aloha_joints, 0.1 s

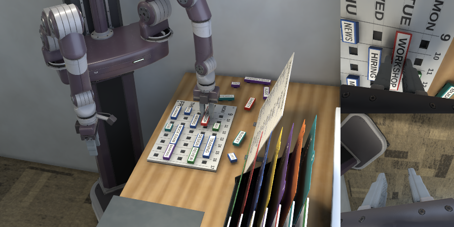R joints 0 51 6 134 0 -12 116, 317 -188 77, 0 0 -100, 90 -43 0, 42. L joints 22 13 81 81 2 4 -66, 289 281 34, 0 0 -100, 67 75 0, 24. Torso joints 809. Base. Camera 1584 -374 1106, -75 29 -59, 41 91 -8
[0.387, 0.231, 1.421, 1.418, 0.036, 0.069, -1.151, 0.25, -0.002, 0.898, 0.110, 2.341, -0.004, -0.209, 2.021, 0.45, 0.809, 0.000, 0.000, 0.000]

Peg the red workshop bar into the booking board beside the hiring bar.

[0.387, 0.249, 1.423, 1.401, 0.042, 0.068, -1.157, 0.00, -0.002, 0.898, 0.109, 2.340, -0.004, -0.207, 2.021, 0.45, 0.809, 0.000, 0.000, 0.000]
